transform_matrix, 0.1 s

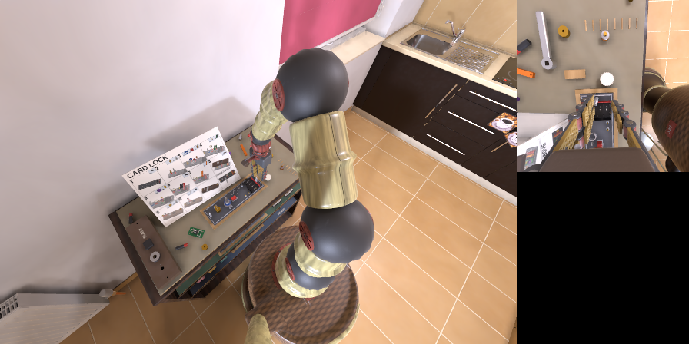R 465 -93 101, 0 1 -100, -98 -22 0, 36. Base. Camera 37 157 901, 47 -26 -84, -49 -87 0
matrix: 0.220 -0.976 -0.001 0.465 -0.975 -0.220 0.012 -0.093 -0.012 -0.002 -1.000 0.101; gripper: 0.036
base: 0.000 0.000 0.000

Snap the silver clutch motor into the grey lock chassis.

matrix: 0.220 -0.975 -0.001 0.474 -0.975 -0.220 0.001 -0.150 -0.001 0.001 -1.000 0.099
